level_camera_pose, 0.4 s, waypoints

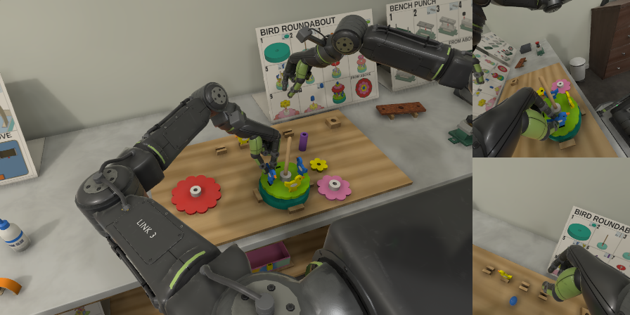R 127 462 765, -34 93 -11, -32 0 95, 9, tips 15 30 125, 15 64 125, 6 43 74, -10 40 66, -21 39 60. L 61 544 545, 16 94 -31, -91 2 -41, 0, tips 15 -37 124, 16 -53 126, 6 -45 63, -10 -43 56, -22 -42 51. Base. Camera 641, -2 68 73, 100 4 0
R532616441466593489468500595009t500500500i500500500m500500500r500500500l500500500 L515636386516594469409502459000t500500500i500500500m500500500r500500500l500500500 B500500500

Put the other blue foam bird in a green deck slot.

Lt502491498i501509497m500501500l501500500
